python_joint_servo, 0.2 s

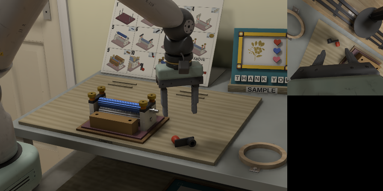R joints 87 34 49 108 -31 53 -60, 356 -365 109, 0 1 -100, -60 80 0, 64. Torso joints 470. Camera -659 -831 611, 81 45 -38, 47 -88 -5
arm.servo_j([1.522, 0.587, 0.862, 1.885, -0.547, 0.929, -1.045])
arm.gripper.move(0.064)
torso.move(0.470)

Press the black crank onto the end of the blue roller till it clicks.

arm.servo_j([1.523, 0.656, 0.845, 1.894, -0.632, 0.880, -1.140])
